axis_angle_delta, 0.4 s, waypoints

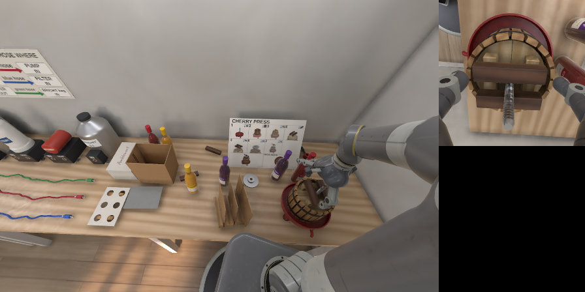R 410 -91 243, 0 1 -100, 95 32 0, 112, tips 0 -69 176, 30 125 157, 0 66 178, -30 125 157. Base. Camera 14 182 841, 61 21 -76, 32 -95 0

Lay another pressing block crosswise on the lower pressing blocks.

position: 0.1 3.9 5.2; rotation: 0.86 0.02 -0.51 0.1; gripper: 8.3; thumb: 0.0 1.2 0.0; index: 0.0 -0.1 0.0; middle: 0.0 -2.0 0.0; ring: 0.0 0.0 0.0
base: 0.0 0.0 0.0
